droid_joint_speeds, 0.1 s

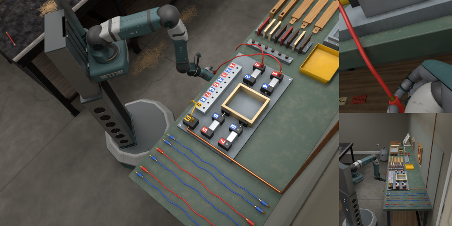R joints 9 74 109 -52 82, 598 -53 731, 64 50 -59, 39 -87 -31, 1, tips 18 34 105, 19 57 107, 6 44 69. Torso joints 694. Base. Camera 326 -1014 2100, -3 50 -87, 96 -22 -16

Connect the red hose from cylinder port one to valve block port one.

[-0.06, -0.54, 0.41, 0.36, -0.15, 1.00, 0.006, 0.019, -0.005, 0.010, -0.018, -0.013, 0.000, 0.000, 0.000, -0.001, 0.000, 0.000, 0.00]
